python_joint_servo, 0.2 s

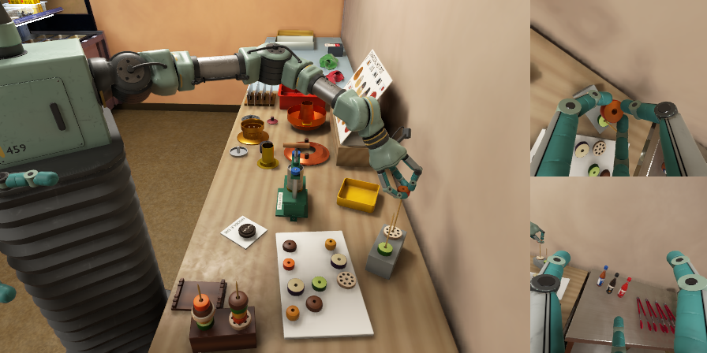R joints 46 20 -23 136 70 -83 140, 500 -5 506, 63 77 -7, 76 -63 -14, 142, tips 0 -82 147, 71 41 147, -71 41 147. L joints 36 89 -53 72 87 -46 -140, 437 781 227, 48 37 -79, 66 44 61, 21, tips 0 12 141, 22 -6 145, -21 -5 145. Torso joints 479. Base. Camera 886 129 764, -73 38 -57, 48 88 -2
right.servo_j([0.810, 0.348, -0.399, 2.368, 1.226, -1.449, 2.444])
right.gripper.move(0.142)
right.move_thumb(0.000, -0.082, 0.147)
right.move_index(0.071, 0.041, 0.147)
right.move_middle(-0.071, 0.041, 0.147)
left.servo_j([0.632, 1.553, -0.917, 1.265, 1.515, -0.811, -2.440])
left.gripper.move(0.021)
left.move_thumb(0.000, 0.012, 0.141)
left.move_index(0.022, -0.006, 0.145)
left.move_middle(-0.021, -0.005, 0.145)
torso.move(0.479)
base.move(0.000, 0.000, 0.000)

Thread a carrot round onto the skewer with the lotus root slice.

left.servo_j([0.618, 1.539, -0.926, 1.250, 1.498, -0.782, -2.442])
left.gripper.move(0.007)
left.move_thumb(0.000, 0.011, 0.141)
left.move_index(0.005, -0.003, 0.138)
left.move_middle(-0.004, -0.003, 0.139)
